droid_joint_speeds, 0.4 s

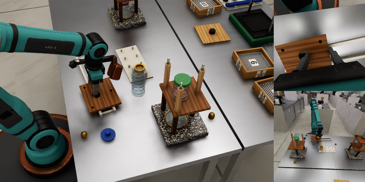R joints 4 -24 143 2 68 9, 335 -11 31, -13 4 -99, 23 97 0, 61. Base. Camera -37 -847 1008, 39 54 -75, 81 -59 0

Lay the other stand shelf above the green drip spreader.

[0.00, -0.09, -0.15, 0.00, 0.24, 0.01, 0.54, 0.000, 0.000, 0.000]
